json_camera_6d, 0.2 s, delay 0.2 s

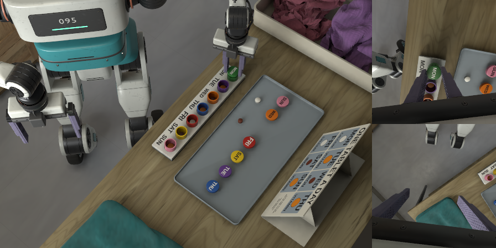R -350 28 1457, 3 48 88, 99 -11 3, 128. L 154 -175 1805, 3 48 88, 94 28 -19, 37. Base. Camera 1562, -3 -48 -88
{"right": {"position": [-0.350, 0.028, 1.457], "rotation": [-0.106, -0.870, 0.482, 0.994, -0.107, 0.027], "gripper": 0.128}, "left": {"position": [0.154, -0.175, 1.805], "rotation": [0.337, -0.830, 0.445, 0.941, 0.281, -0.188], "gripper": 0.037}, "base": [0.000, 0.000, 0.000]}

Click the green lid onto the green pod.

{"right": {"position": [-0.350, 0.028, 1.457], "rotation": [-0.106, -0.870, 0.482, 0.994, -0.107, 0.027], "gripper": 0.128}, "left": {"position": [0.154, -0.166, 1.822], "rotation": [0.337, -0.830, 0.445, 0.941, 0.281, -0.188], "gripper": 0.027}, "base": [0.000, 0.000, 0.000]}
